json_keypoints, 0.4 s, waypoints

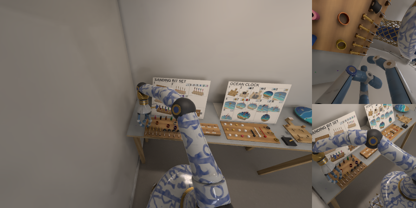R 358 388 923, -45 -23 -86, -86 -13 49, 26, tips 0 29 102, 15 9 147, -15 9 147. Base. Camera 15 180 1541, 64 25 -72, 36 -93 0
{"arm": {"points": [412.0, 416.0, 1026.2, 377.5, 390.8, 911.7, 337.6, 385.0, 934.4], "thumb": [0.0, 28.7, 102.2], "index": [15.1, 8.6, 146.7], "middle": [-15.1, 8.6, 146.7]}, "base": [0.0, 0.0, 0.000]}

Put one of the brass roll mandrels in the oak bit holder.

{"arm": {"points": [416.7, 416.1, 975.7, 382.3, 390.6, 861.3, 343.3, 382.5, 884.1], "thumb": [0.0, 28.5, 101.9], "index": [15.3, 8.8, 146.6], "middle": [-15.3, 8.8, 146.6]}, "base": [0.1, 0.0, 0.000]}
